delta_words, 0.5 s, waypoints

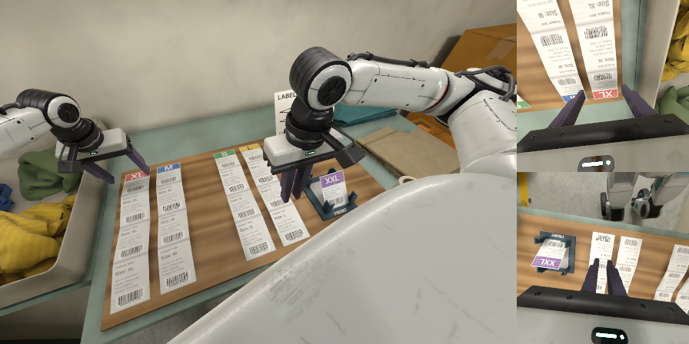R 75 364 247, -1 100 0, -94 -1 -35, 18. L -388 432 365, -7 97 23, -94 1 -35, 88. Camera 503, 0 76 66, 100 0 0

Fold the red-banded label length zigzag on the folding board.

R left 108 down 23 near 70 tipnear 7 ccw 1 tipleft 11 close 18 L left 10 down 11 away 14 tipaway 1 tipleft 1
